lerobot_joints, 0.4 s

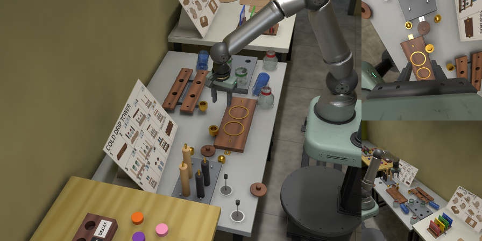R joints -4 18 23 106 -8 57 -47, 473 179 213, 0 0 -100, 98 -22 0, 51. Torso joints 418. Camera 178 1348 1217, 28 -69 -67, -95 -30 -8
{"j1.pos": -3.6, "j2.pos": 18.1, "j3.pos": 22.7, "j4.pos": 106.2, "j5.pos": -8.3, "j6.pos": 57.4, "j7.pos": -47.4, "grip.pos": 47, "t1.pos": 418.4}

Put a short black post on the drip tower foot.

{"j1.pos": -12.0, "j2.pos": 24.6, "j3.pos": 27.0, "j4.pos": 96.0, "j5.pos": -12.2, "j6.pos": 62.2, "j7.pos": -49.4, "grip.pos": 47, "t1.pos": 418.4}
